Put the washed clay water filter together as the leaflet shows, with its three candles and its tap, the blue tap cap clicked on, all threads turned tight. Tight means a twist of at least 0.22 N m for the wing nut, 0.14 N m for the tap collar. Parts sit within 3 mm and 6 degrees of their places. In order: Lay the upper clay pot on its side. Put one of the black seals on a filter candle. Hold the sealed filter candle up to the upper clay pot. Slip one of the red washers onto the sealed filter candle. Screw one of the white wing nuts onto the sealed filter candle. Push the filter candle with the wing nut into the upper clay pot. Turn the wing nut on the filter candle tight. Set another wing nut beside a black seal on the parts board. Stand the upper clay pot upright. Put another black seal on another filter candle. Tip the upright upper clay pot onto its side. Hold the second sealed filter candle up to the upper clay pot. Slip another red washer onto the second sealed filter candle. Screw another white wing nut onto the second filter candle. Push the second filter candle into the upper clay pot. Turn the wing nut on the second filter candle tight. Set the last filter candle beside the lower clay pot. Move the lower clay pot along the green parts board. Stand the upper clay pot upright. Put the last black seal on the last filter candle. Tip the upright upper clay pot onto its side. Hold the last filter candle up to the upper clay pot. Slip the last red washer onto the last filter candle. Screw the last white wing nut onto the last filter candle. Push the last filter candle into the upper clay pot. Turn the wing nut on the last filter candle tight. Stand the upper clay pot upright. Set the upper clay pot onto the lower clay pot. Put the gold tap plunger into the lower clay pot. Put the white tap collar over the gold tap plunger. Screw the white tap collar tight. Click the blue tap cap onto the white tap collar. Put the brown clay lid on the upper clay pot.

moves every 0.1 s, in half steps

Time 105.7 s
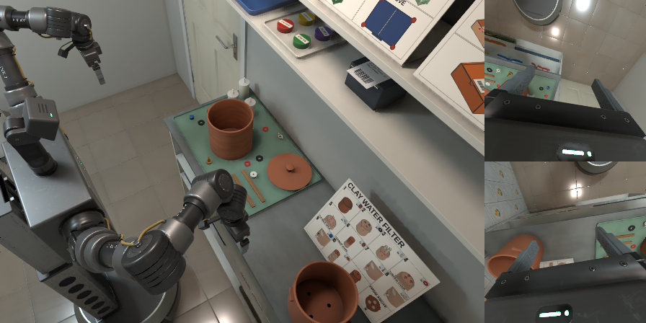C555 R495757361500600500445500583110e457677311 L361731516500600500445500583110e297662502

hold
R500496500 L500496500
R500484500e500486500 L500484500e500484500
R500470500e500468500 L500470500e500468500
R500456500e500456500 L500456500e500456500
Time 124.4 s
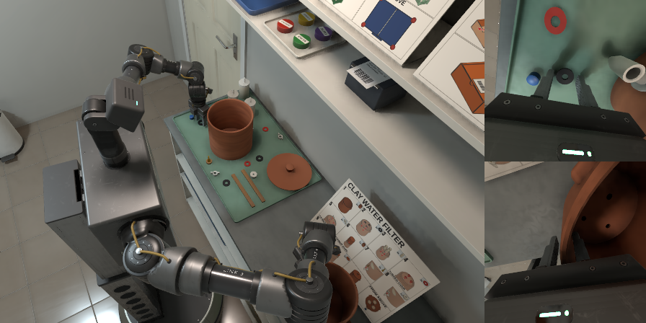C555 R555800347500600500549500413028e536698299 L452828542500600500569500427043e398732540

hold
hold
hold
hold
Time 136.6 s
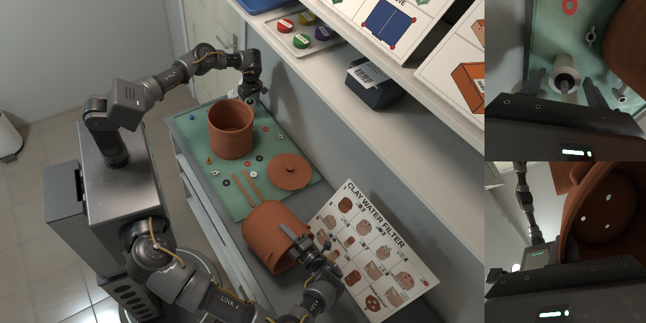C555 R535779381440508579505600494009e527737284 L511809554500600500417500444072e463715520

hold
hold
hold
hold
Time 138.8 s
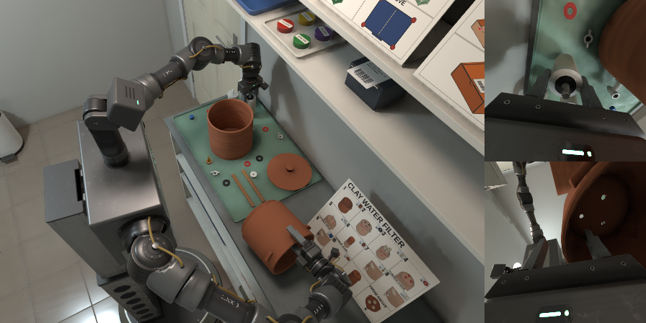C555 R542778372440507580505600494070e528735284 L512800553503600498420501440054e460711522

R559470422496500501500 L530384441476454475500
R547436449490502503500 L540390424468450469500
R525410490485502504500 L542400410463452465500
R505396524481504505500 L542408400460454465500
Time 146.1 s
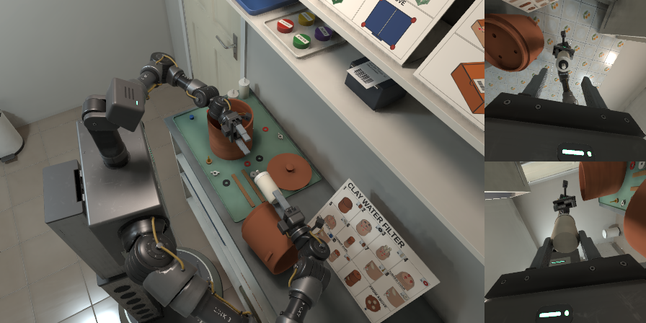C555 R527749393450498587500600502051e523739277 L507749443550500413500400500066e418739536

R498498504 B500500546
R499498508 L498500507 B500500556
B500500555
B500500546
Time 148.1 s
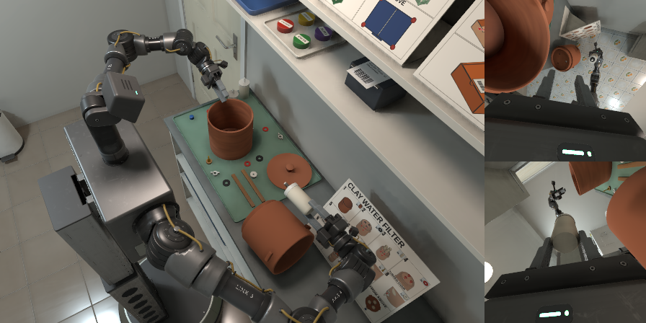C555 R555751381439499579482598487051e537728287 L484754509550546427526411462039e386714540

R539520380496502498500 L455564615544498531500
R529518384500500493500 L451572611546496533500
R522524385505500486500 L451582611548494533500
R515532388507498480500 L453586607548494533500
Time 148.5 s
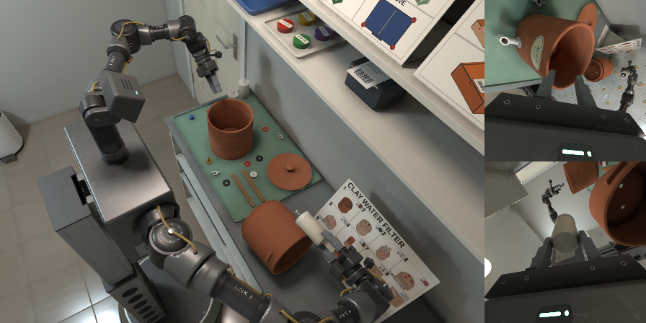C555 R562755357440502580487598487051e535719282 L475767532539575446544433440039e392705540

R507560401509498475500 L454594601547492535500
R503588422509498475500 L456596594545490536500
R499614453508498481500 L460604589546488537500
R499622478504498489500 L462610585546488537500
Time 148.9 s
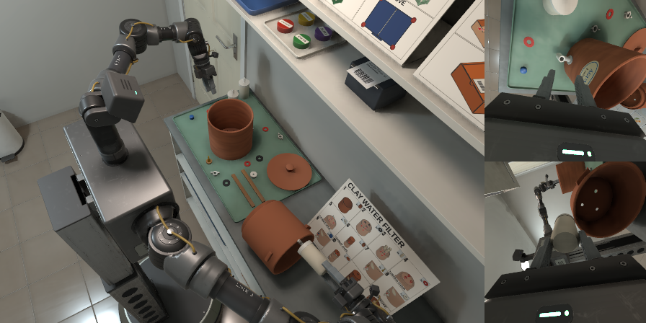C555 R564771341440507580502600493051e535722283 L466786551521594474561467428039e400705539

R496602495 L468616570545490536500
R497572500502498499500 L476612554540494532500e566536487
R497544500 L485590529526496520500
R497524500 L493560510
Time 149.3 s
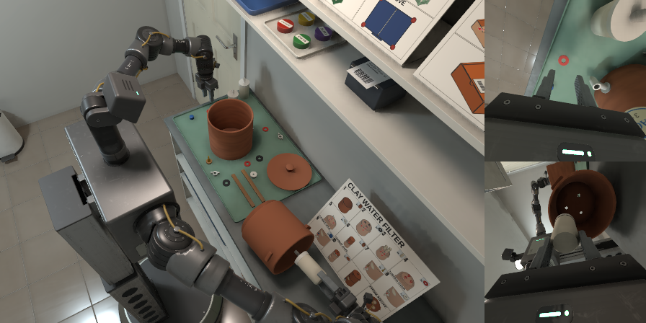C555 R564787340439507579504600494051e537734290 L461807562501600498569498428039e411712537

L496536501
L497524500
R498498501
hold
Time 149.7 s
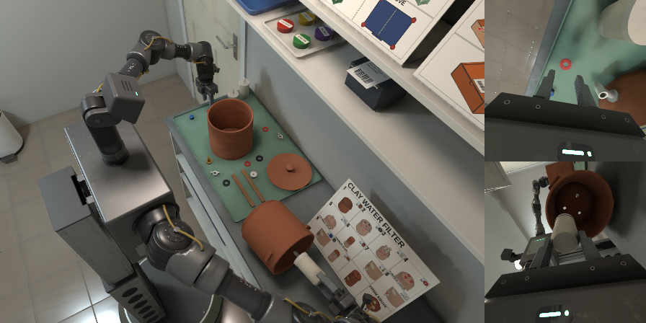C555 R563788340439507579505600494051e537735290 L460813562500600499569499428039e412715536

hold
hold
hold
hold
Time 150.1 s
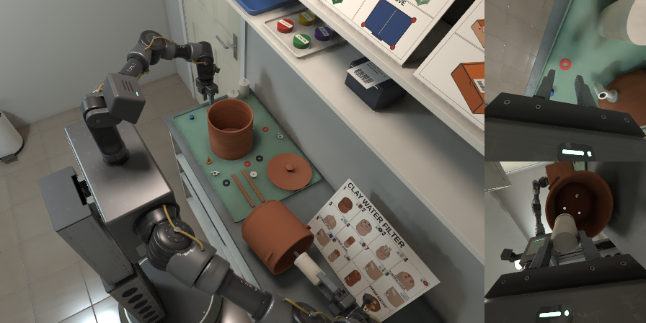C555 R563789340439507579505600494051e537735291 L460813562500600499569499428039e412715536

hold
R492500516 L500528500
R481500535 L500556500501500502500
R470502556 L500570500
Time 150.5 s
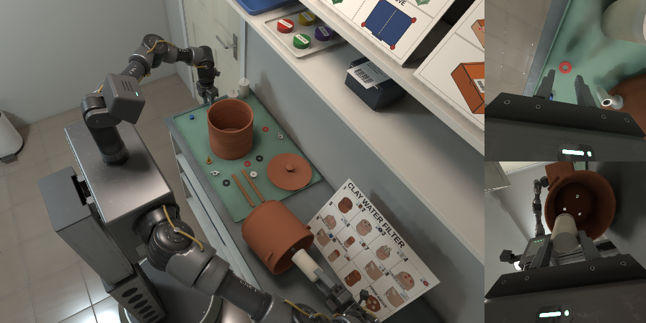C555 R561789344439507579505600494051e537734290 L461820562500600500569500428039e414718536

R459502572 L500562503
R446506584 L498548501
R436506587 L498534501
R433506587 L499518498
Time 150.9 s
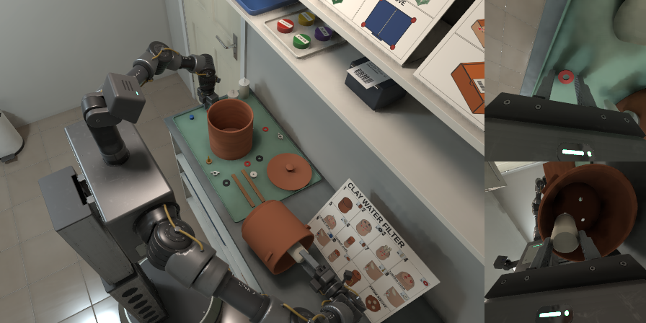C555 R550790361439507579505600494051e536734287 L460829562499600500569500428039e417725534

R437506582
R452504565
R467502546
R481502527
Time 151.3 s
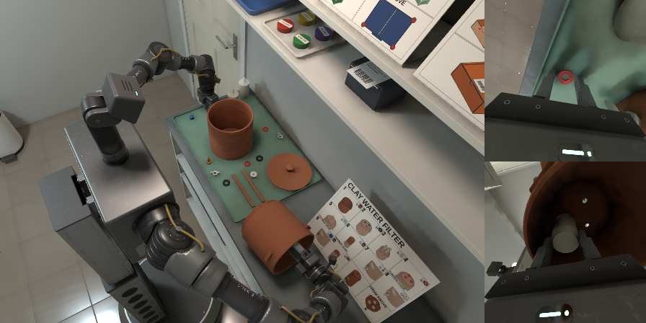C555 R541791373439507579505600494051e535736286 L460829562500600500569500428039e417725534

R486502518
hold
hold
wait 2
R497500502
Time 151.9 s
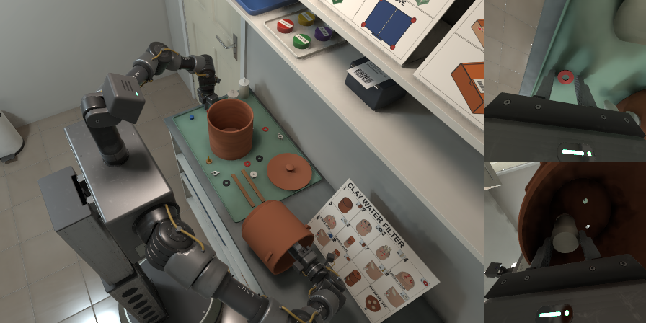C555 R540791375439507579505600494051e534737287 L460829562500600500569500428039e417725534

R495500506500500500500
R495500506
R496498505
R497498502
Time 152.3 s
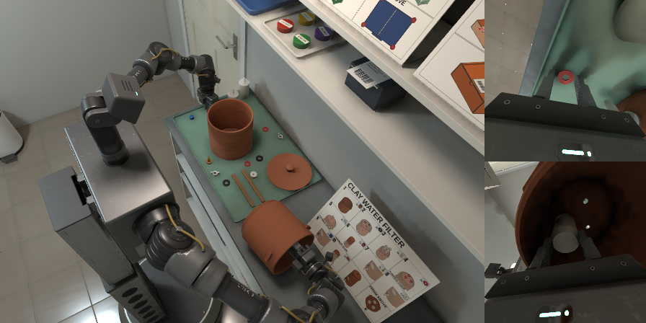C555 R539792376439508579505600494051e535737287 L460829562500600500569500428039e417725534

R495498504
R496500505
R493500508
R493500510
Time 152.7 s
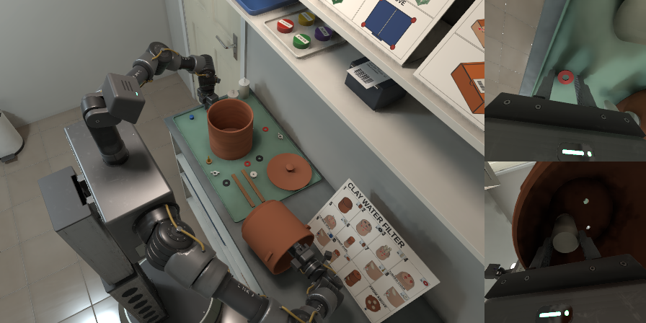C555 R538792377439508579505600494051e534737287 L460829562500600500569500428039e417725534

R493500510
R493500510
R492500509
R493500508
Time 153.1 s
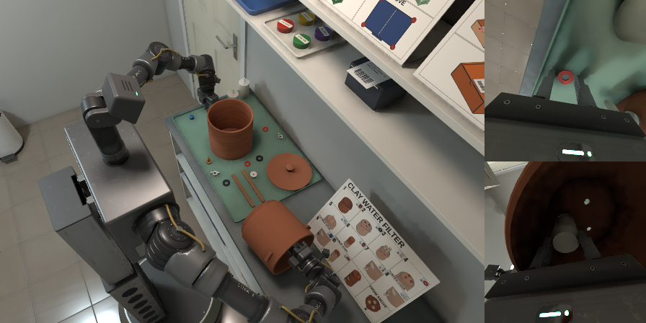C555 R536792379439508579505600494051e535738287 L460829562500600500569500428039e417725534

R495498509
R493498510500500500500
R493498510
hold
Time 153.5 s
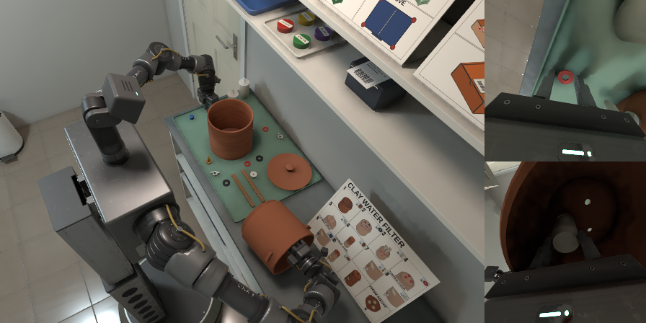C555 R535792380440508579505600494051e534738287 L461829562500600500569500428039e417725534

R500500500 L500500500
hold
hold
hold
hold
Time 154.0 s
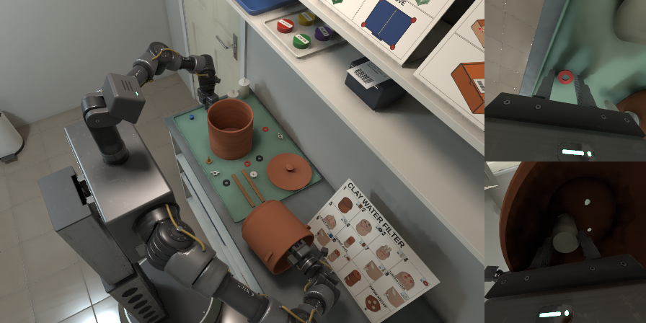C555 R535792380439508579505600494051e535738288 L461829562500600500569500428039e417725534

hold
L498500501500500500487
hold
hold
L500500500
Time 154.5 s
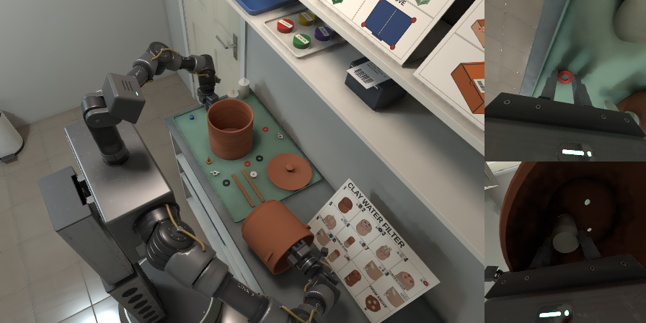C555 R535792380439508579505600494051e535738288 L460829562500600500569500428029e417725534

R498498501505500494500 L500488500
R500498500519498475500 L500458497499500498496
R500498500533496457500 L500424490494504495500
R498498501545494443500 L499394473481508489500
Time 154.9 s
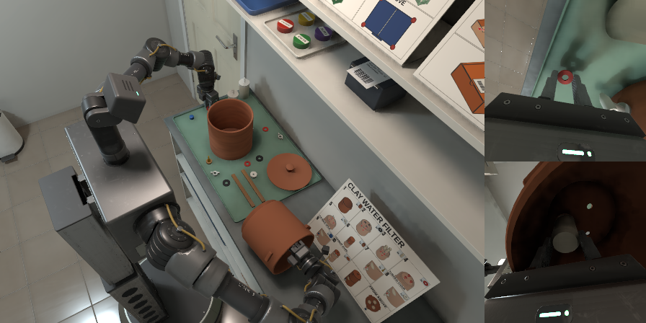C555 R536792380440508579520598506051e535737288 L461821561501600499568498427028e414720536

R498498501548494435500 L499378453472510484500
R498498501552492430500 L501372436467512480500
R498498501552492430500 L501378423465512477500
R500500500552492430500 L503382412463512475500
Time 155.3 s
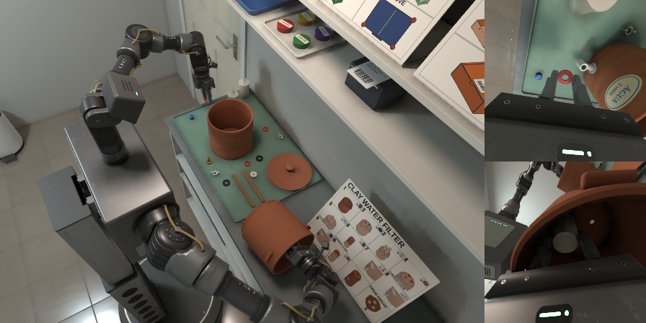C555 R536792380440508579560570538051e536736289 L461797550514597479561475425028e399709539

R500498500553494431500 L504390404465510474500
R498498501553494431500 L508394395466510473500e425480505
R498498501552492430500 L509400387467510470500e424488500
R500498500552492430500 L511408380466510468500
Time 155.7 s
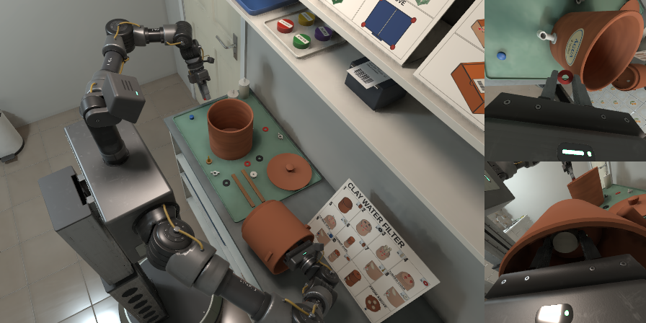C555 R536792380440508579579517558051e537734290 L463775530529586458548449429028e384704539

R498498501550492431500 L515420378466508466500
R500498503553492431500 L518428373468508462500
R498498501550494434500 L520438369471508462500
R498498501545494440500 L524450363473508458500
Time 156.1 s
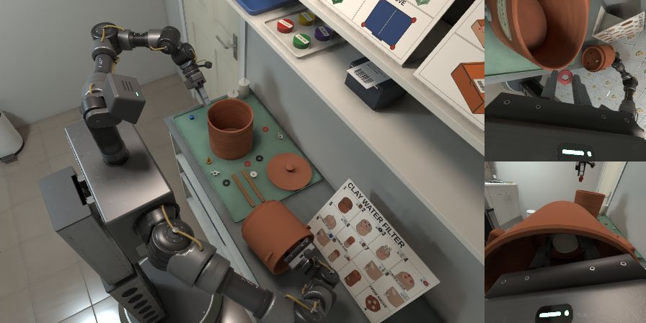C555 R536792380440508579570458558051e538733291 L467761505545567441529426439028e372708538

R498496501533496454500 L528462360474508457500
R498498501517496477500 L530478361477506457500e496534498
R498498501507498492500 L534492363479504456500e522536503
L538508365481504456500e545554503
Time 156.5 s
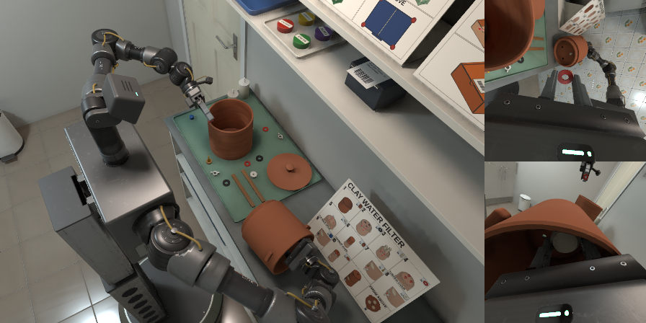C555 R536792380440509579558436551051e539732292 L474756477558542430502413450028e371715538

L540522371484504457500e568572500
L540538375489504456500
L543552381491504459500
R498500501501500502500 L546564389495504461500
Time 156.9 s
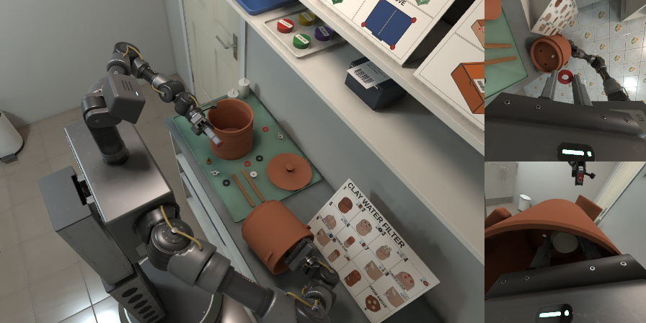C555 R536792380440508579558436551051e539732292 L482763452564519425475413457028e387732537

L548576398496504462500
L548586405499502463500e586620441
R498498501 L551592413502502466500
L555596417504504466500
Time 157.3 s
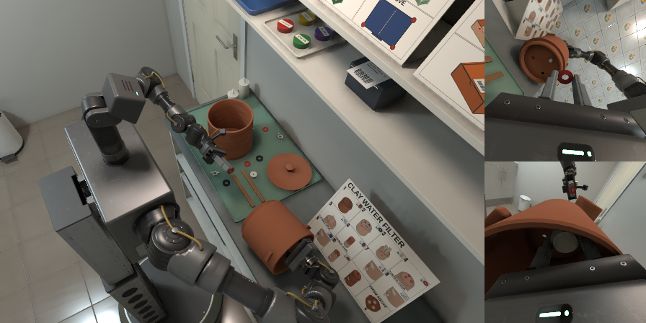C555 R536792380440508579558436551051e539732292 L491776435564503424455421459028e405755527

L559594419507504470500
L565586417508504474500
L564564423507504480500
L551534438
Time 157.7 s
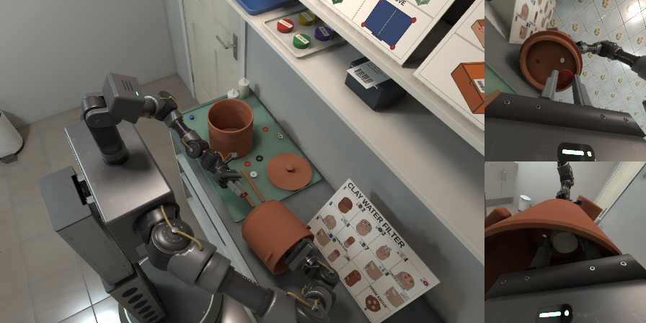C555 R536792380440508579558436551051e539732292 L506795417561494421438434457028e420771511

L533510457502500496500
L518498474
L509498485
hold
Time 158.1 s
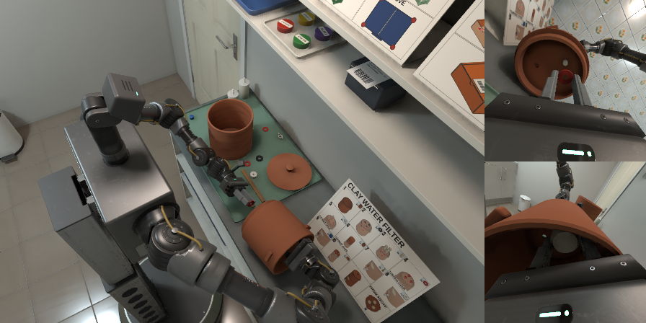C555 R536792380440508579558436551051e539732292 L511796411561493421437436457028e425773505

hold
hold
hold
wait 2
L520494480
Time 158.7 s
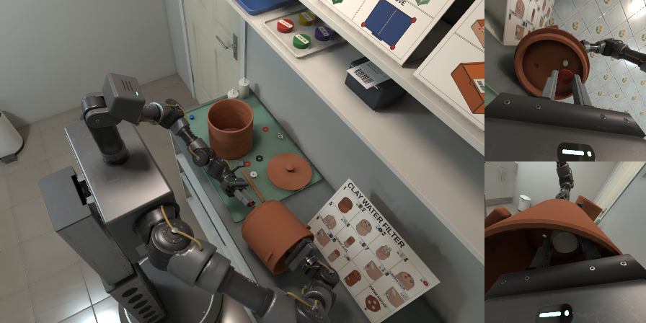C555 R536792380440508579558436551051e539732292 L511796411561493421437436457028e425773505

L541488461e544500469
L543488454e549500465
L532494466
L514498482
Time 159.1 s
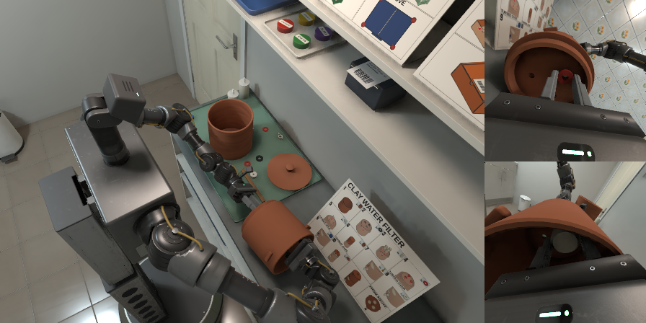C555 R536792380440508579558436551051e539732292 L519794403561493421437436457028e433774499

hold
L498500501
hold
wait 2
L500498497
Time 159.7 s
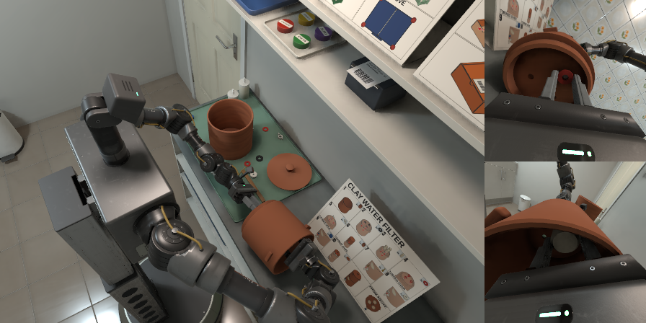C555 R536792380440508579558436551051e539732292 L519794403561493421437436457028e434774498

L501498494
L501498494
L500500497
L500500497
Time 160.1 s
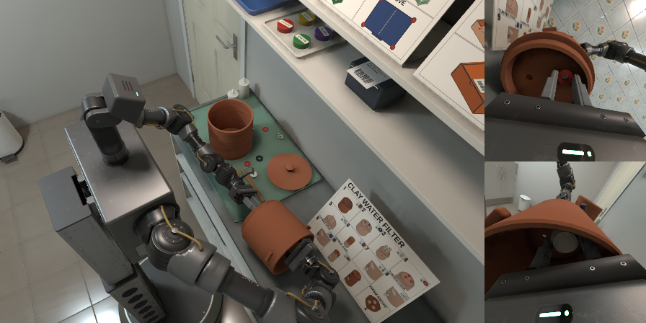C555 R536792380440508579558436551051e539732292 L519794402561493421437436457028e435774498

L502500496
L504500495
L504498492
L505498491
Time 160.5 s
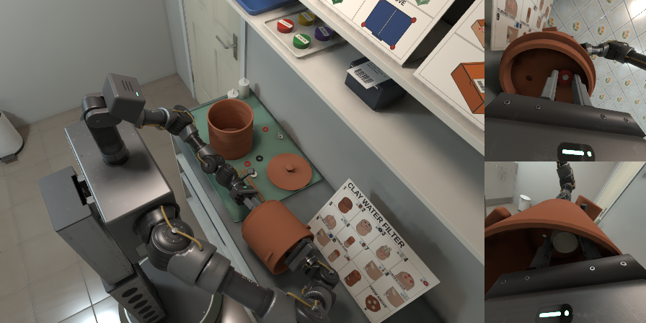C555 R536792380440508579558436551051e539732292 L520794401561493421437436457028e435774497

L505498491
L505500494
L505500494
L504498492
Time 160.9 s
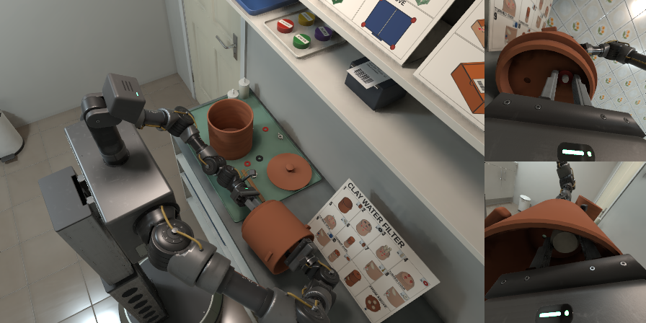C555 R536792380440508579558436551051e539732292 L522794399561493421437436457028e437775495

L502498493
L500500500
hold
hold
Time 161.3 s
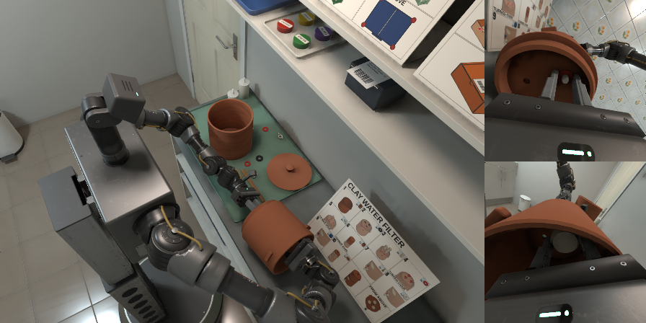C555 R536792380440508579558436551051e539732292 L522794399561493421437436457028e437775495

hold
hold
hold
L498500501500500500510
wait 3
